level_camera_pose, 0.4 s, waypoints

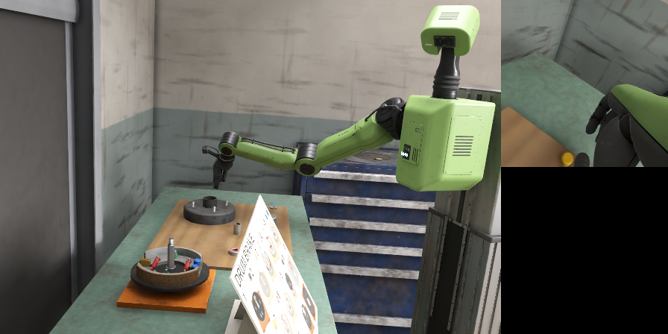R -106 489 1747, -13 99 -2, -9 0 100, 16, tips 17 25 106, 17 68 108, 6 44 74, -10 40 67. Base. Camera 1380, 1 22 97, 100 -6 0
R473622687487599498491500600016t500500500i500500500m500500500r500500500 B500500500

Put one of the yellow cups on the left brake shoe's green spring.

R475629688486599499492500600016r500500499
